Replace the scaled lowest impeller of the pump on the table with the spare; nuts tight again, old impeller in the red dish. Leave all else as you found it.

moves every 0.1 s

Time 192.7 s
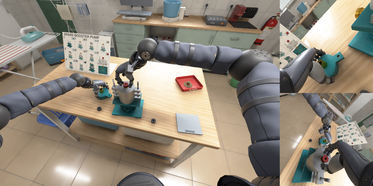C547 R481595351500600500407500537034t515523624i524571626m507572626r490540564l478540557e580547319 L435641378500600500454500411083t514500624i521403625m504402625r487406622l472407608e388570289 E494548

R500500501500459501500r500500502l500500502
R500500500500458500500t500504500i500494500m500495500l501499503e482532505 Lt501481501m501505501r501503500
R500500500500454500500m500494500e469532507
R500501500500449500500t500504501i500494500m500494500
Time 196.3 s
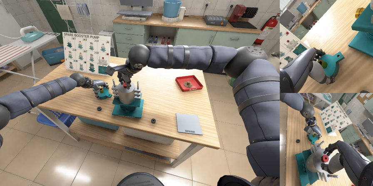C547 R481595350501600500436501577033t514523624i523571626m506571625r490540560l479539555e576546320 L435641378500600500454500411083t515500624i520403625m504402625r488406622l472407608e389570289 E494548

R501499501500455501500t501500500
R500499501500458501500r500500502l500500503
R500500501500459500500r500500502
R500500501500458500500r500500502l501500502
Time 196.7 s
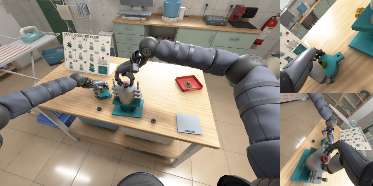C547 R481595351500600500403500524033t515523624i523571626m507571625r490540563l478539558e580551319 L435641378500600500454500411083t515500624i520403625m504402625r488406622l472407608e389570289 E494548

R500500500500457500500t500504500i500494500m500495500r500500503e481527505
R500501500500453500500 Lt499482500i500510501
R500501500500448500500t500504500i500494500m500495500
R499500500500446500500t500503500i500494500m500495500
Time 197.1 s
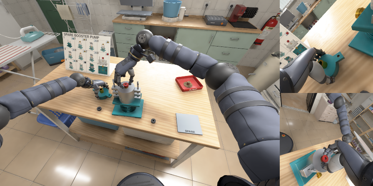C547 R481595351500600500412500453024t515526624i524565626m507566625r490540566l479539560e568560322 L435641378500600500454500411083t515500624i521403625m504402625r488406622l472407608e388570289 E494548

R499500500500449500500t500503500i500494500m500495500
R500499500500467500500t500501500i500498500m499500500
R500499500501492499500t500509497i499497498m500498498r500500499l500500499
R501500500501521499500t500519494i499494497m499495497r500500497l500500497
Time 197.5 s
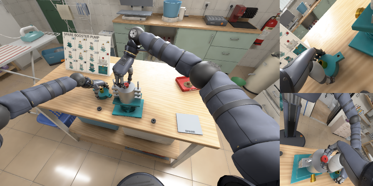C547 R481595351500600500431500427021t516527624i523563625m506564625r490540565l479539559e554559323 L435641378500600500454500411083t515500624i521403625m504402625r488406622l472407608e389570289 E494548

R501500500501544499500t500520494i499492497m500492497
R501499500500553500500t501515496i499494498m500494498r500500497
R500500500500553500500t502516496i499492498m500492498r500500497l501501498
R500500500500550500500t503518494i498491497m500490496l501501498
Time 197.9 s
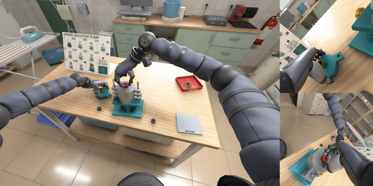C547 R481595351500600500400500495019t514529624i524562625m506564625r490540562l479540556e573561321 L435641378500600500454500411083t515500624i521403625m504402625r488406622l472407608e388570289 E494548

R500499500500546500500t503521494i498490497r500500497l501501498
R500500500500544501500t503521493m499490496r500500497l500500498e515481497
R500500500501544500500l500500498
R500499499500543500500r500501497l500500498
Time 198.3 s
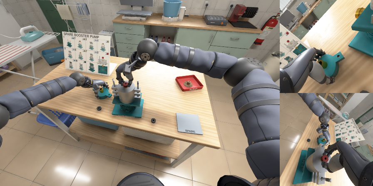C547 R481594351500600500418500558019t514529624i524562625m506564625r491540559l479540553e580554319 L435641378500600500454500411083t515500624i521403625m504402625r488406622l472407608e388570289 E494548

R500500500500545500500e487487504
R500500500500549500500l500501498
R500500500500552500500e465490508
R500500500499554499500r499501499
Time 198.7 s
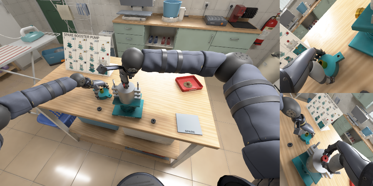C547 R481596351499600500478500598019t514529624i524562625m505564625r491541557l479541551e571551322 L435642378500600500454500411083t515500624i521403625m504402625r488406622l472407608e389571289 E494548

R500500500499556499500e451494506
R500500499500556499500t503519494e448483502
R500499499500541499500t501509498i499495499m500495499e460478499
R500499499500518499500t500499500i500501500m500500501r501499500e481483498
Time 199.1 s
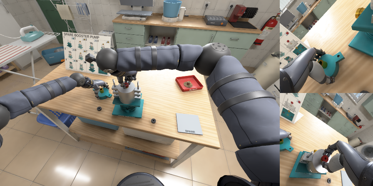C547 R481595351499600501543500590020t514529624i524563625m505564625r490542556l478542551e553544323 L435641378500600500454500411083t515500624i521403625m504402625r488406622l472407608e389570289 E494548

R500500499499490499500t500498500i500502500m500501500
R501500499499465499500t501497500i500503500m500503500e530494499 Lt501481501r500502500
R501500499499450499500t500497500i500503500m500503499
R501500499500445500500t500495500i500506500m500505500r499500503l500499502
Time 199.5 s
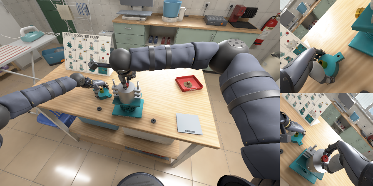C547 R481595351500600500490500600027t514525624i524566626m505567625r491541556l478541551e562542322 L435641378500600500454500411083t515500624i521403625m504402625r488406622l472407608e389570289 E494548

R501500500500446500500t500497500r499499504l500499503e547506493
R501500500500448500500m501502500r499500507l501497504
R500499500500450501500m501501500r500500505l500499505
R500500501500455501500r500499503
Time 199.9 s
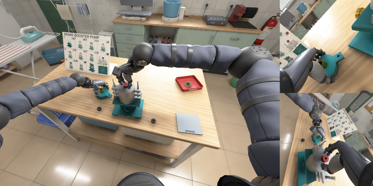C547 R481595351500600500424500565033t514523624i524571625m506570625r490540563l478539556e578545320 L435641378500600499454500411083t515500624i521403625m504402625r488406622l472407608e389570289 E494548

R500500501500458501500r500500502l500500503
R500500501499459501500r500500502
R500500501499459500500l501500502
R500499500500458500500t501503501i500496500m500496500r500500502e482528505
